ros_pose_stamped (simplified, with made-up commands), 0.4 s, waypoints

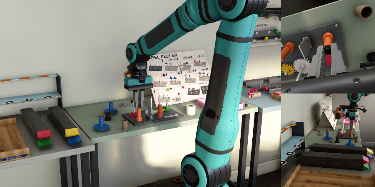R 414 181 82, -1 0 -100, -26 97 0, 12. Camera -1042 405 568, 95 -15 -28, -16 -99 -1
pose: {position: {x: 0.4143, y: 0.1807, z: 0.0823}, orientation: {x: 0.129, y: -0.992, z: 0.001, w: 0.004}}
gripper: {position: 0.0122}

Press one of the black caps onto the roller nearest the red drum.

pose: {position: {x: 0.4140, y: 0.1804, z: 0.0823}, orientation: {x: 0.129, y: -0.992, z: 0.001, w: 0.004}}
gripper: {position: 0.0306}
